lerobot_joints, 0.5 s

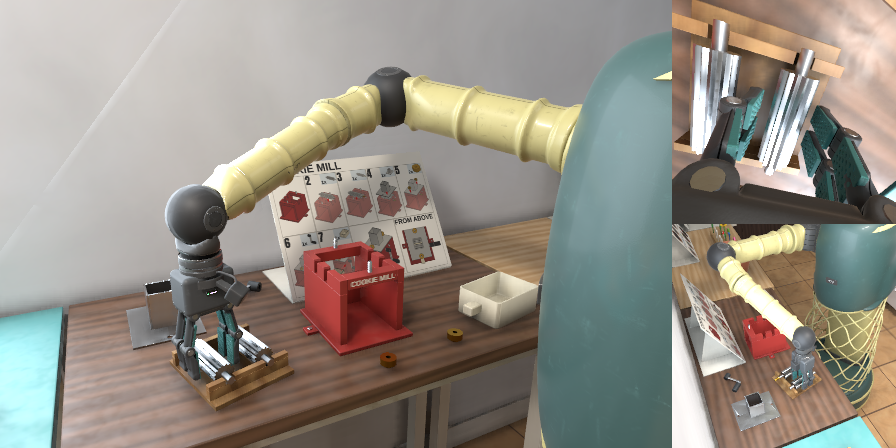R joints 101 15 71 102 97 72 -78, 652 137 39, 0 1 -100, 29 96 1, 54. Torso joints 584. Base. Camera 116 598 469, 52 -80 -30, -84 -54 -1
{"j1.pos": 100.5, "j2.pos": 14.6, "j3.pos": 71.2, "j4.pos": 102.3, "j5.pos": 97.1, "j6.pos": 71.7, "j7.pos": -78.2, "grip.pos": 48, "t1.pos": 583.6, "forward.pos": 0.0, "left.pos": 0.0, "turn_left.pos": 0.0}

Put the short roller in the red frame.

{"j1.pos": 100.5, "j2.pos": 14.6, "j3.pos": 71.2, "j4.pos": 102.3, "j5.pos": 97.1, "j6.pos": 71.6, "j7.pos": -78.3, "grip.pos": 39, "t1.pos": 583.6, "forward.pos": 0.2, "left.pos": 0.0, "turn_left.pos": 0.0}
